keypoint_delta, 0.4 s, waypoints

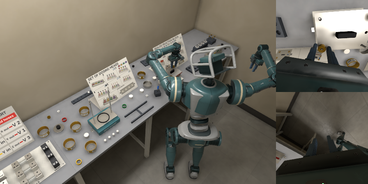R 1003 1072 1362, 0 100 0, 14 0 -99, 33. L 336 1130 1476, 1 100 0, -90 1 -45, 33. Base. Camera 2094, 0 71 71, 100 0 0

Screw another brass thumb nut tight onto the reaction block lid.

R500500500500500500500500500 L500500500531499488469500512 B500500500
